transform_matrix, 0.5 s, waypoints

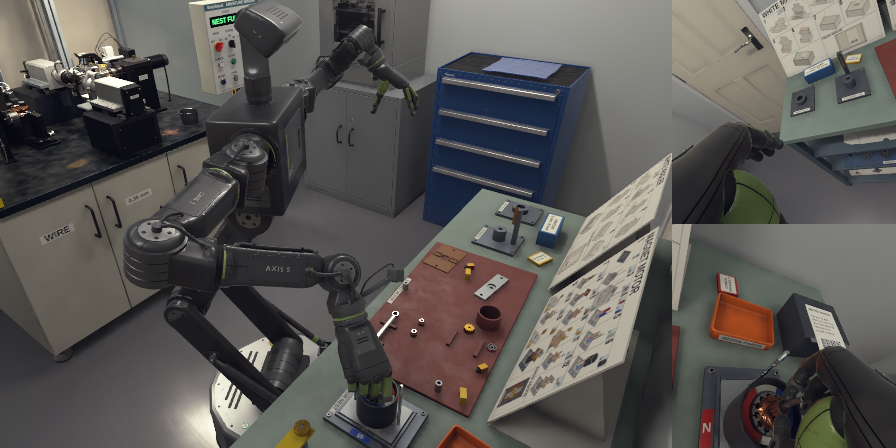R 351 -532 83, 4 3 -100, 51 -86 -1, 5, tips 16 32 108, 18 60 109, 6 45 63, -10 43 56, -22 42 51. L 333 301 306, 0 0 -100, -100 0 0, 96, tips 15 12 123, 21 -106 124, 4 -106 125, -13 -107 122, -28 -104 102. Base. Camera 376 -1083 775, -13 84 -53, 99 15 -1
right matrix: 0.862 0.506 0.039 0.351 0.505 -0.862 0.033 -0.532 0.050 -0.009 -0.999 0.083; gripper: 0.005; thumb: 0.016 0.032 0.108; index: 0.018 0.060 0.109; middle: 0.006 0.045 0.063; ring: -0.010 0.043 0.056; little: -0.022 0.042 0.051
left matrix: 0.001 -1.000 -0.003 0.333 -1.000 -0.001 0.001 0.301 -0.001 0.003 -1.000 0.306; gripper: 0.096; thumb: 0.015 0.012 0.123; index: 0.021 -0.106 0.124; middle: 0.004 -0.106 0.125; ring: -0.013 -0.107 0.122; little: -0.028 -0.104 0.102
base: 0.000 0.000 0.000

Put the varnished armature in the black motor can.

right matrix: 0.861 0.506 0.053 0.351 0.505 -0.863 0.030 -0.532 0.061 0.000 -0.998 0.079; gripper: 0.000; thumb: 0.018 0.039 0.104; index: 0.019 0.053 0.105; ring: -0.010 0.043 0.055; little: -0.021 0.042 0.051
left matrix: 0.001 -1.000 -0.005 0.333 -1.000 -0.001 0.001 0.302 -0.001 0.005 -1.000 0.306
